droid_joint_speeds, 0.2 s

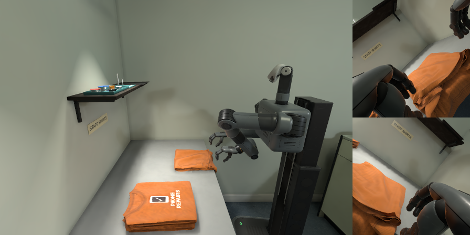R joints -48 18 -7 141 3 -30 12, 383 -295 92, 42 3 -91, 91 -2 42, 34, tips 17 22 124, 26 72 124, 6 72 125, -15 72 121. L joints 98 10 -129 130 18 -99 153, 354 -69 90, 40 -5 -91, -90 17 -40, 34, tips 17 -21 123, 26 -72 125, 6 -72 125, -15 -72 121. Torso joints 688. Base. Camera 534 997 722, 12 -95 -29, -99 -12 -2

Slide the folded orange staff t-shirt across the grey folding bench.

[0.37, -0.62, -0.19, -0.06, -0.76, -0.71, 0.30, 0.65, 0.000, 0.000, 0.000, 0.000, 0.000, 0.000, 0.000, 0.000, 0.000, 0.000, 0.000, 0.000, 0.01, 0.54, -0.09, 0.08, -0.56, 0.69, -0.49, 0.64, 0.000, 0.000, 0.000, 0.000, 0.000, 0.000, 0.000, 0.000, 0.000, 0.000, 0.000, 0.000, 0.005, 0.000, 0.000, 0.00]
